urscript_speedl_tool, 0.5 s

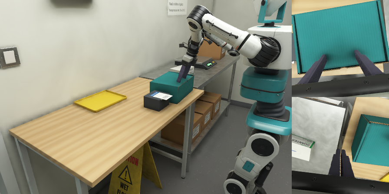R 303 350 1518, -32 93 19, -52 0 -86, 4. L 232 411 1305, -26 95 16, 52 0 85, 88. Base. Camera 536, 0 38 92, 100 1 0

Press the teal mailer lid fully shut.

speedl(in_tool([0.000, 0.000, 0.000, 0.00, 0.00, 0.00]), a=5) # right
rq_move(241) # right
speedl(in_tool([0.012, -0.013, -0.043, 0.04, 0.05, 0.06]), a=5) # left
rq_move(146) # left
set_base([0.000, 0.000, 0.000])
